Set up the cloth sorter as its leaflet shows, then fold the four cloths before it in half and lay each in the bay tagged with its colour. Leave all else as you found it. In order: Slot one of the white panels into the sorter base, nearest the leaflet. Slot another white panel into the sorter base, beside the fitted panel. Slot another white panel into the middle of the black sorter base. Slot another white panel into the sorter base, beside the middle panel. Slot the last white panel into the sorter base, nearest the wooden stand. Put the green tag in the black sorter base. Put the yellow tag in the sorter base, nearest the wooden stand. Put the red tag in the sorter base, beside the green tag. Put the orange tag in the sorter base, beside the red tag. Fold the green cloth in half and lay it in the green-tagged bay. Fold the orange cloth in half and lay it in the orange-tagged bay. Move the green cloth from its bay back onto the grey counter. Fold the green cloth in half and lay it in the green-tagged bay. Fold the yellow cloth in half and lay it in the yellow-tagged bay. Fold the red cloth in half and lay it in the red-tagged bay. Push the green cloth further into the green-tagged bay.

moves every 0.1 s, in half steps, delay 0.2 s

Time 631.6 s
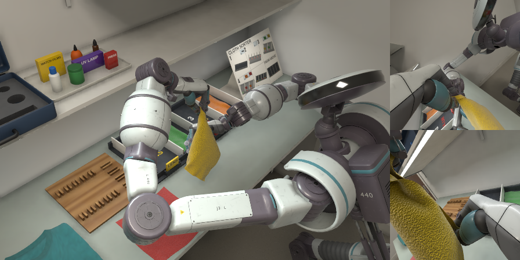C539 R504741513464550421409500541000t519549653i530559654m506558653e635729620 L509689513521597513419525447000t518447653i532437654m505435656e475690395

R504480516510492496500e504432512 L518496494
R508474520512488496500e508420512 L524496492496498500500
R508468524514484496500e508404510 L532496492496496500500
R508462530516482496500 L536496492496498500500
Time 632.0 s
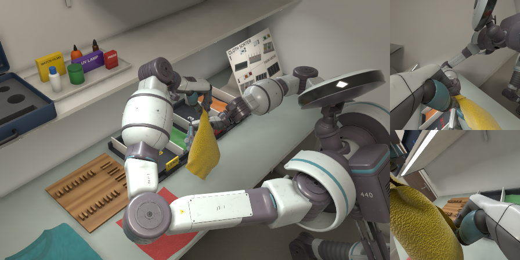C539 R505739516469554422407499537000t519549653i530559654m506558653e636721621 L512688512521597512419524447000t518447653i532437654m505435656e475689395

R508460532518482494500 L538496490496498500500
R510460534520482494500 L536496492494496498500
R512464532520482494500 L536498494
R512466532520482496500e510454498 L538498496496498500500e502488498
